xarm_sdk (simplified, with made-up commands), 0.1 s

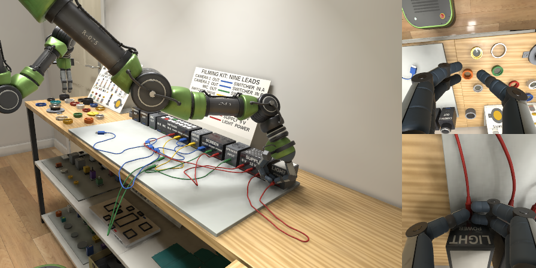R 634 -584 31, 1 0 -100, -10 100 0, 1, tips 0 -7 128, 12 11 129, -12 10 132. L 373 369 176, 0 1 -100, 18 98 1, 24, tips 0 21 146, 12 -19 147, -12 -20 147. Base. Camera -104 -966 447, 68 66 -33, 71 -70 7
right.set_servo_cartesian([634.3, -584.4, 30.6, -179.8, 0.5, -174.5])
right.set_gripper_position(7)
right.move_thumb(0.0, -7.4, 127.9)
right.move_index(11.5, 11.4, 129.2)
right.move_middle(-11.5, 9.9, 131.6)
left.set_servo_cartesian([372.9, 368.7, 176.1, 179.6, 0.1, 169.8])
left.set_gripper_position(162)
left.move_thumb(0.0, 21.4, 145.6)
left.move_index(11.5, -19.4, 146.7)
left.move_middle(-11.5, -20.1, 146.7)
base.move(0.0, 0.0, 0.0)

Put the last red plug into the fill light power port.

right.set_servo_cartesian([630.8, -583.0, 29.9, -179.8, 0.4, -174.4])
right.set_gripper_position(0)
right.move_thumb(0.0, 6.7, 117.2)
right.move_index(11.5, 1.6, 123.5)
right.move_middle(-11.5, -4.7, 121.6)
left.set_servo_cartesian([372.1, 369.0, 176.2, 179.7, 0.1, 169.8])
left.set_gripper_position(165)
left.move_thumb(0.0, 21.2, 145.6)
left.move_index(11.5, -19.3, 146.1)
left.move_middle(-11.5, -20.3, 146.9)
base.move(-0.1, 0.0, 0.0)
